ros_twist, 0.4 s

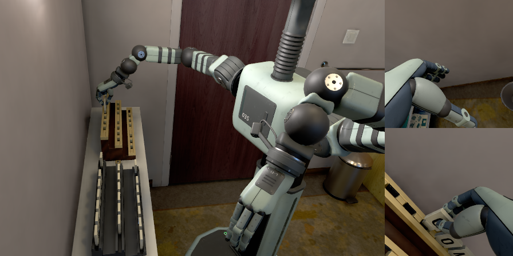R 432 -607 180, 7 -3 -100, 95 -29 8, 4, tips 12 30 104, 20 47 105, 5 46 105, -8 37 47. L 460 341 434, 0 0 -100, -96 -29 0, 81, tips 13 10 103, 18 -89 104, 3 -89 105, -11 -90 102. Base. Camera 767 573 862, -48 -68 -55, -85 52 10

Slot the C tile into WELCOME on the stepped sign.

right_twist: {linear: {x: 0.000, y: 0.001, z: -0.037}, angular: {x: 0.00, y: 0.00, z: 0.01}}
right_gripper: {position: 0.000}
right_thumb: {thumb_x: 0.000, thumb_y: 0.000, thumb_z: 0.000}
right_index: {index_x: 0.000, index_y: 0.000, index_z: 0.000}
right_middle: {middle_x: 0.000, middle_y: 0.000, middle_z: 0.000}
right_ring: {ring_x: 0.000, ring_y: 0.000, ring_z: 0.000}
left_twist: {linear: {x: 0.001, y: 0.000, z: 0.000}, angular: {x: 0.00, y: 0.00, z: 0.00}}
left_gripper: {position: 0.081}
left_thumb: {thumb_x: 0.000, thumb_y: 0.000, thumb_z: 0.000}
left_index: {index_x: 0.000, index_y: 0.000, index_z: 0.000}
left_middle: {middle_x: 0.000, middle_y: 0.000, middle_z: 0.000}
left_ring: {ring_x: 0.000, ring_y: 0.000, ring_z: 0.000}
cmd_vel: {linear: {x: 0.000, y: 0.000}, angular: {z: 0.000}}
